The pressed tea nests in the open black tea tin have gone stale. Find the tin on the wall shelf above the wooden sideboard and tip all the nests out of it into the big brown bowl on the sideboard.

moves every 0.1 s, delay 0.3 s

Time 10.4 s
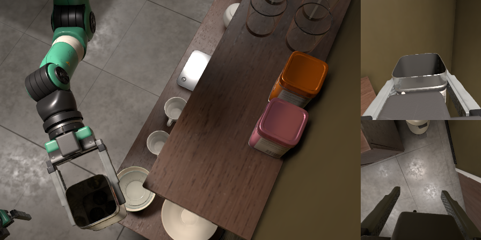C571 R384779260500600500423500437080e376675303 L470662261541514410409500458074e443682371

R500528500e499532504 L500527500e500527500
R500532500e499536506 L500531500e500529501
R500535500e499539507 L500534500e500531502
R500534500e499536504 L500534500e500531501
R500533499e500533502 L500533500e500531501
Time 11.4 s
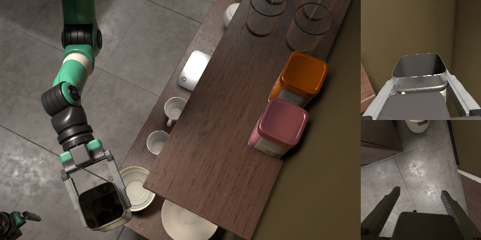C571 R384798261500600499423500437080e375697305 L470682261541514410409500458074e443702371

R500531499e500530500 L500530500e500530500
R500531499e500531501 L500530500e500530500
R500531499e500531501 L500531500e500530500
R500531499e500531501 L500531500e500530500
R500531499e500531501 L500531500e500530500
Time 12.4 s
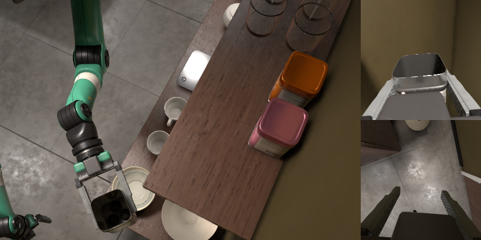C571 R384823261500600499423500437080e375721305 L470707261541514410409500458074e443727371

R500531499e500531501 L500531500e500530500
R500530499e500530500 L500530500e500530500
R500531499e500531501 L500531500e500530500
R500531500e500531501 L500530500e500530500
R500531500e500531501 L500530500e500530500
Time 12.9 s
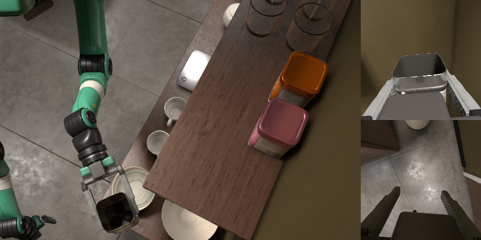C571 R384837261500600499423500437080e376734305 L470721261541514410409500458074e443740371

R500531500e500530500 L500530500e500530500
R501529499e500528499 L500528500e500529500
R501526499e501524496 L500525500e500528499
R500521499e501516494 L500521500e500524498
R500516499e501511495 L500516500e500518499
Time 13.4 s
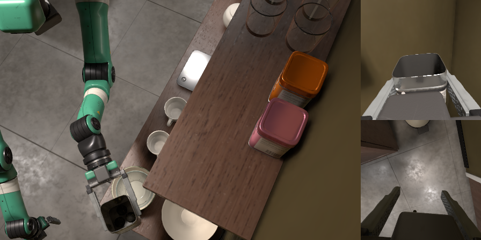C571 R384848261500600499423500437080e376746305 L470732261541514410409500458074e443752371

R500510500e500507497 L500510500
hold
hold
hold
L509511499499499507500
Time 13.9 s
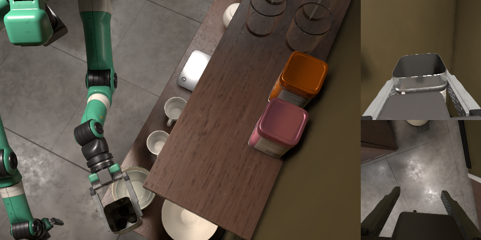C571 R384858260500600500423500437080e376753303 L470741261541514410409500458074e443761371

L518522499497498515500
L531537499494496526500
L539546500491494533500
L544553500490492539500
L546554500489490543500
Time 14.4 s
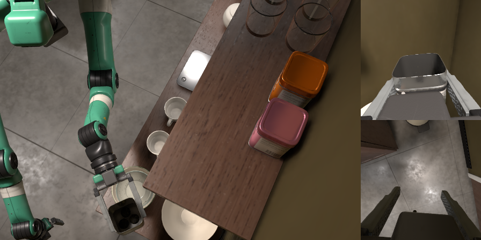C571 R384858260500600500423500437080e376754303 L473745261541516410410491457074e444762371

L545552499488489544500
L542549499487488544500
L538544500487488544500
L534540500487487543500
L529534500487487541500
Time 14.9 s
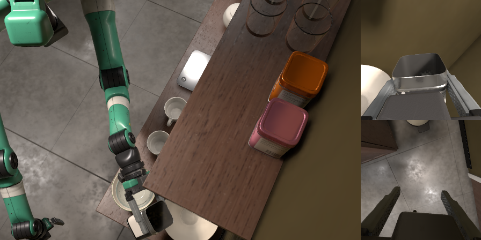C571 R384858261500600500423500437080e376754303 L491766261540525412436439453074e452763374

L524529500487487538500
L519523500488488535500
L515518500489489532500
L512513500490489528500
L509511500490490526500
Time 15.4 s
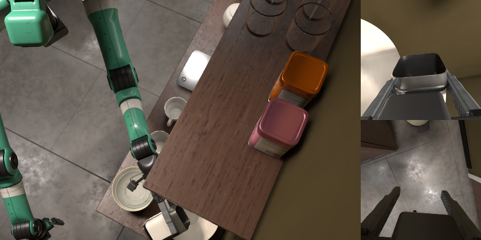C571 R384858260500600500423500437080e376754303 L504781261539532414489408461074e459760372

L505507500490491523500
L502506500491492521500
L501504500492493519500
L500503500492493518500
L500503500492493517500
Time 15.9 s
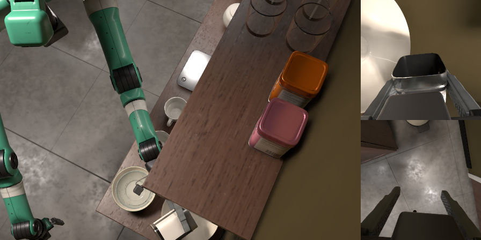C571 R384858261500600500423500437080e376754303 L508786261539534414529407477074e462757371

L500503500492493517500
L500503500493493517500
L500503500493493517500
L500503500493493517500
L500503500492493517500
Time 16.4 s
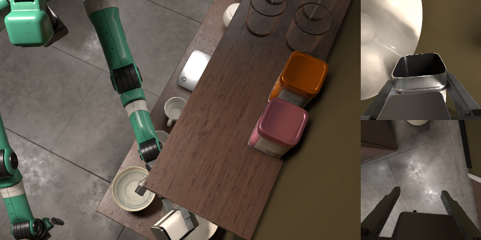C571 R384858261500600500423500437080e376754303 L508787261539534414554416491074e463756370

L500502500492493516500
L500501500493494515500
L500500500495496511500
hold
hold
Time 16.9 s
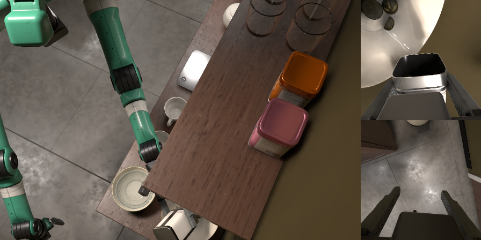C571 R384858261500600500423500437080e376754303 L508788261539534415572431505074e463756370

hold
L500499500503503492500
L500499500508507483500
L500496499513512471500
L500494499517515463500
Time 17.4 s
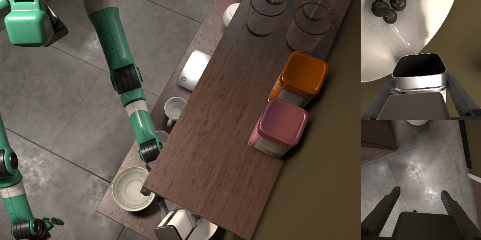C571 R384858261500600500423500437080e376754303 L508788261539534414577437509074e463756370

L499491499519517457500
L496490500520518454500
L491486500519518453500
L485481501519518452500
L478473500518518451500
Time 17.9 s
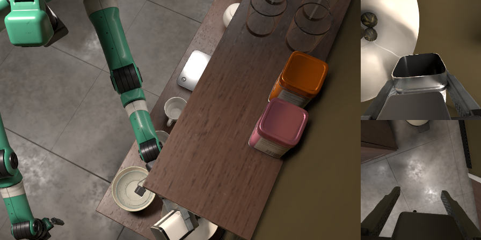C571 R384858261500600500423500437080e376754303 L508786261539535415542411483074e463756370

L472466501517517451500
L466460500516516450500
L461454500516515450500
L456448500515514449500
L453444501515513449500
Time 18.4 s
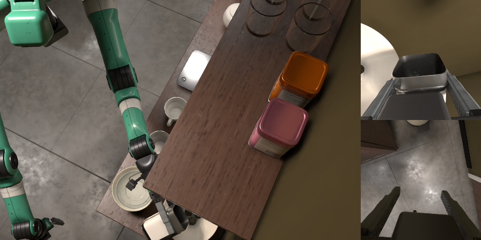C571 R384858261500600500423500437080e376754303 L500777261539530413471414457074e459760373

L451441501513512451500
L451441501512510454500
L456447500510508461500
L464457500508506469500
L477473500505503480500
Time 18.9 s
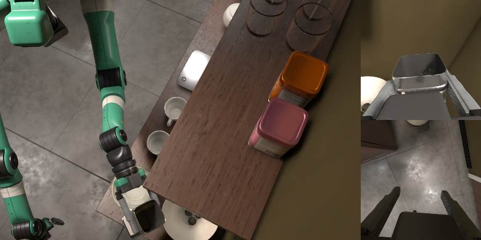C571 R384858261500600500423500437080e376754303 L484758261541522411421459454074e450763373

L489487500502502490500
L497496500
hold
L500500500
hold
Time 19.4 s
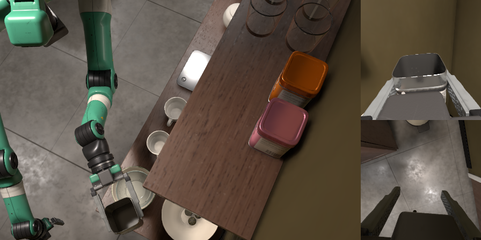C571 R384858261500600500423500437080e376754303 L471742261541514410409500458074e443761371

R500499500 L500499500
R500496500e500497500 L500496500e500497500
R500492500e500493500 L500492500e500492500
R500487499e499489502 L500487500e500487500
R500482500e500483501 L500482500e500482500
R500477500e500477500 L500477500e500477500
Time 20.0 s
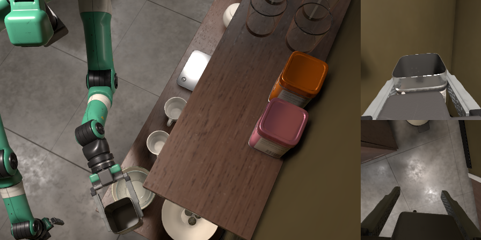C571 R384858260500600500423500437080e376753303 L471741261541514410409500459074e443761371

R500472500e500468496 L500472500e500473499
R500468500e501463494 L500468500e500471498
R500465500e501462494 L500466500e500469498
R500466500e500465497 L500466500e500469498
R500467501e500468499 L500467500e500469499
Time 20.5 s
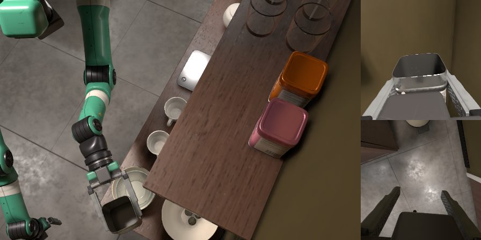C571 R384849260500600500423500437080e376746303 L471733261541514410409500459074e443754371

R499470502e500471500 L500470500e500470500
R500469501e500470500 L500469500e500470500
R500469501e500470500 L500470500e500470500
R500469501e500470500 L500469500e500470500
R500469501e500470500 L500470500e500470500
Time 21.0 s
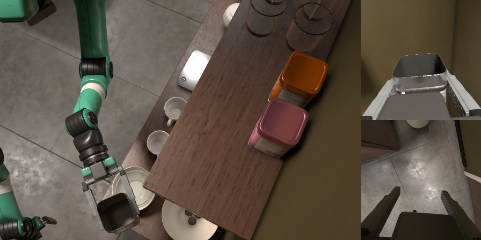C571 R384836260500600501423500437080e376731301 L470719261541514410409500459074e443741370

R500469501e500470500 L500470500e500470500
R500469500e500470500 L500469500e500470500
R500469500e500470500 L500469500e500470499
R500469500e500470500 L500469500e500469499
R500469501e500470500 L500469500e500469499
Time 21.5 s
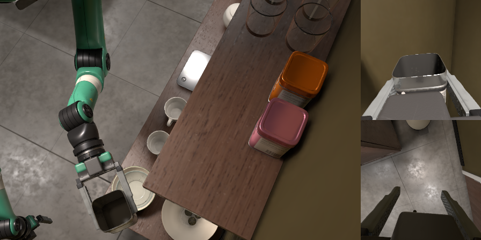C571 R384823260500600501423500437080e376719301 L470707261541514410409500459074e443729370

R500469501e500470500 L500469500e500470499
R500469501e500470500 L500469500e500470500
R499469501e500470500 L500470500e500470500
R499470501e500470500 L500470500e500470500
R499469501e500470500 L500470500e500470500
